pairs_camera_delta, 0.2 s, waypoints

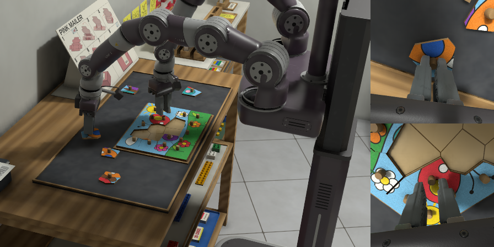R -76 -47 2009, -3 86 51, -75 32 -58, 20. L -310 17 1880, -12 85 51, -6 51 -86, 10. Base. Camera 1041, 4 -86 -51

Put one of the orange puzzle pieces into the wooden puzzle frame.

R: position x=+0 y=-3 z=-1 rotation rx=+0.0 ry=+0.1 rz=-0.1 | L: position x=+1 y=-3 z=-2 rotation rx=-0.1 ry=+0.1 rz=-0.1 grip=-10 | base forward=+0 left=+0 turn_left=+0.0
